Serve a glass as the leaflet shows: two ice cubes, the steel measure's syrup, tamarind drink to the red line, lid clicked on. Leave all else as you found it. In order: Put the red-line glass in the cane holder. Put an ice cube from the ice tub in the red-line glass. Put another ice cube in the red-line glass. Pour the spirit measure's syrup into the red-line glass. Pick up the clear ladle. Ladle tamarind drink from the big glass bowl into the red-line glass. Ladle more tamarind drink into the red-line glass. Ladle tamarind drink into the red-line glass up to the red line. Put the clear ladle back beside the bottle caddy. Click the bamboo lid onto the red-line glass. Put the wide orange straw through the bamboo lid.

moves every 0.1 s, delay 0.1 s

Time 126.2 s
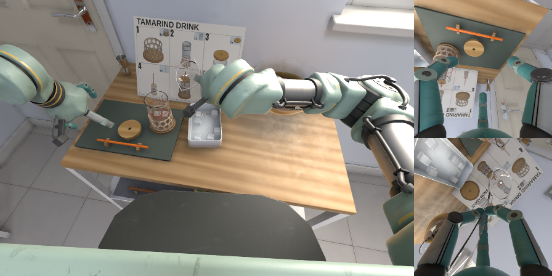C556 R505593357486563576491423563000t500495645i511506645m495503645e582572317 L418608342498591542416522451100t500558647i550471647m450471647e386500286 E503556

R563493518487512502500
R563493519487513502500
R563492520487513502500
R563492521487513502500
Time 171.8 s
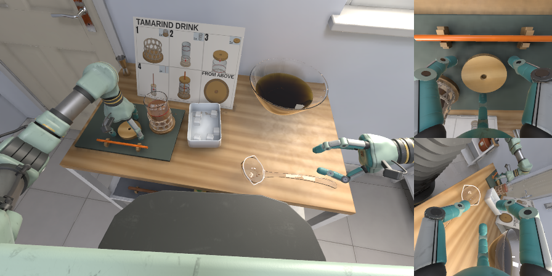C556 R576614311408538512493454589055t500465647i531518647m469518647e643572236 L429648360500600500406500465103t500559647i552470647m449470647e397595297 E503556

hold
Li496502500m503502500
Lt500498500i496502500m504502500
Li496502500m504502500
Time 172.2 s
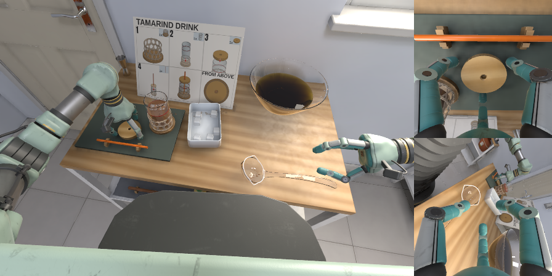C556 R576614311408538512493454589055t500465647i531518647m469518647e643572236 L429648360500600500406500465095t500555647i549472647m451472647e397595297 E503556

Lt500499500i496502500m504502500
Lt500498500i496502500m504503500
Lt500498500i496503500m504503500
Lt500497500i496503500m504503500
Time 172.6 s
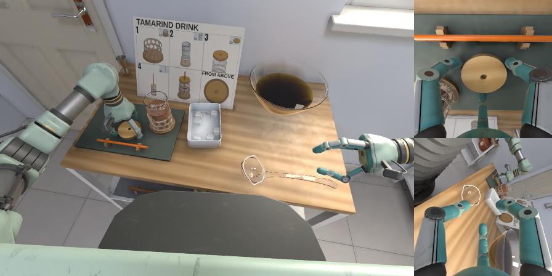C556 R576614311408538512493454589055t500465647i531518647m469518647e643572236 L429648360500600500406500465088t500553647i545474647m456474647e397595297 E503556

Lt500496500i496503500m504502500
Lt500496500i496502500m504502500
Lt500495500i496502500m500500499
Lt500494499i492505498m508505498
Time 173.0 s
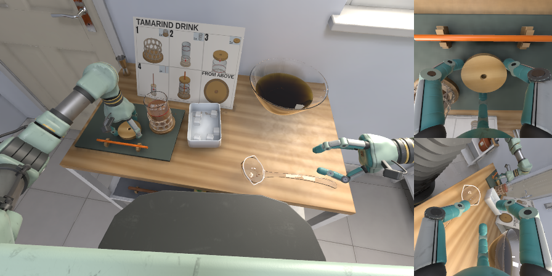C556 R576614311408538512493454589055t500465647i531518647m469518647e643572236 L429648360500600500406500465080t500550647i541477647m459476647e397595297 E503556

Lt500480496i475515493m526515493
Lt500467490i461523482m541523482
Lt500464489i457525479m544525479
Lt500464489
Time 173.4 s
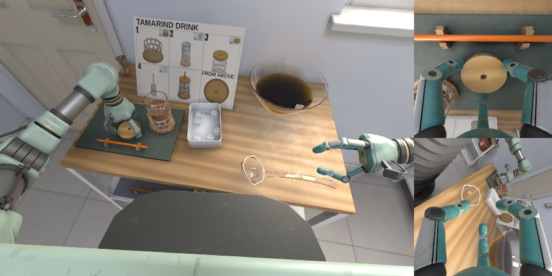C556 R576614311408538512493454589055t500465647i531518647m469518647e643572236 L429648360500600500406500465075t500547646i539478646m461477646e397595297 E503556

Lt500465489
hold
hold
hold
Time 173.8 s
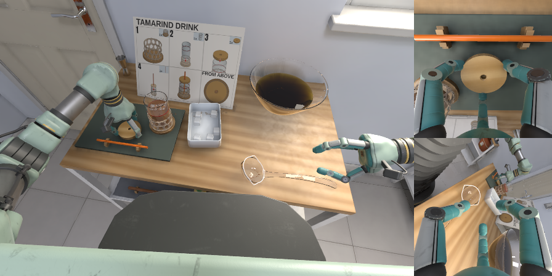C556 R576614311408538512493454589055t500465647i531518647m469518647e643572236 L429648360500600500406500465074t500547646i538478646m461477646e397595297 E503556

hold
hold
hold
hold
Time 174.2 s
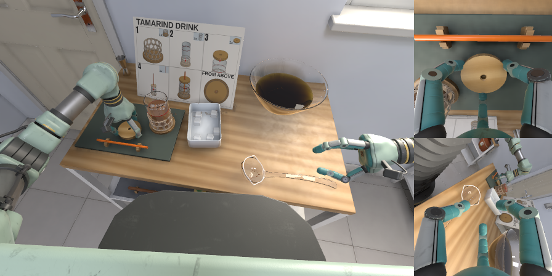C556 R576614311408538512493454589055t500465647i531518647m469518647e643572236 L429648360500600500406500465074t500547646i538478646m461477646e397595297 E503556

hold
hold
hold
hold
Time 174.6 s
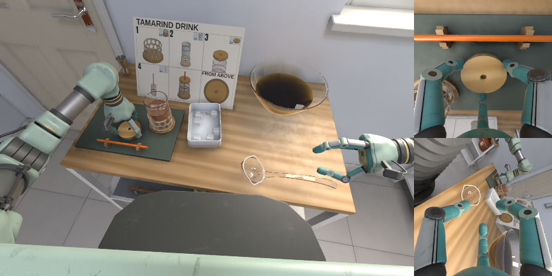C556 R576614311408538512493454589055t500465647i531518647m469518647e643572236 L429648360500600500406500465074t500547646i538478646m461477646e397595297 E503556

hold
hold
hold
hold
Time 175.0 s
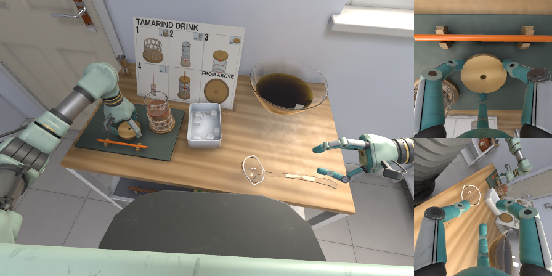C556 R576614311408538512493454589055t500465647i531518647m469518647e643572236 L429648360500600500406500465074t500547646i538478646m461477646e397595297 E503556

hold
hold
L500495499
L500490499
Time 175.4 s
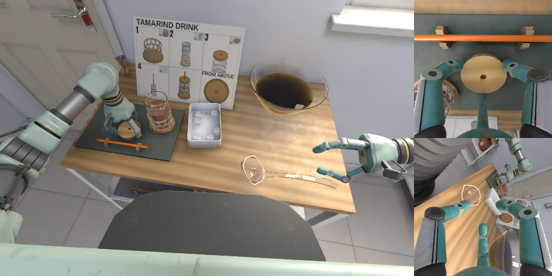C556 R576614311408538512493454589055t500465647i531518647m469518647e643572236 L429648360500600500406500465074t500547646i538478646m461477646e397595297 E503556

L502477499
L504464498
L509450498i457524479m542525479
L513439497
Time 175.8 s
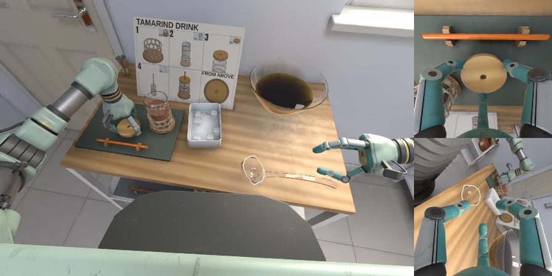C556 R576614311408538512493454589055t500465647i531518647m469518647e643572236 L429643360500600500406500465074t500547646i538478646m461477646e396592298 E503556

L517433497e497460521
L521432498500501500500e501457523
L529437503e511459527
L537445508e521461531
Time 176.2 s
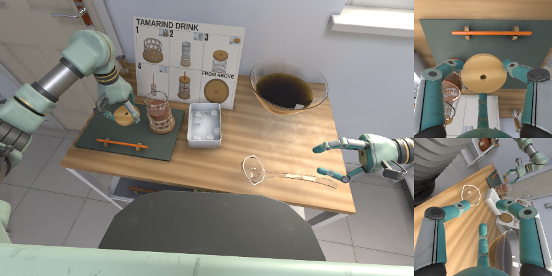C556 R576614311408538512493454589055t500465647i531518647m469518647e643572236 L434624359500600500406500465074t500547646i538478646m461477646e394580303 E503556

L547460515e535470534
L553474519e545480534
L550489520
L541499517500499500500
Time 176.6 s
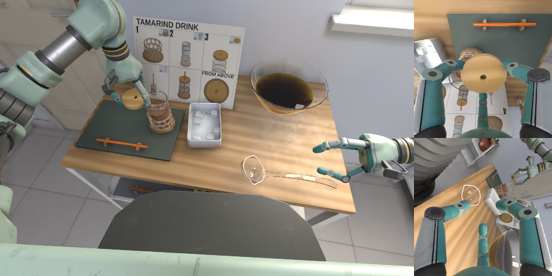C556 R576613311408538512493454589055t500465647i531518647m469518647e643572236 L447610363500600500406500465074t500547646i538478646m461477646e402570313 E503556

L526505511
L514506505
L505505501
hold
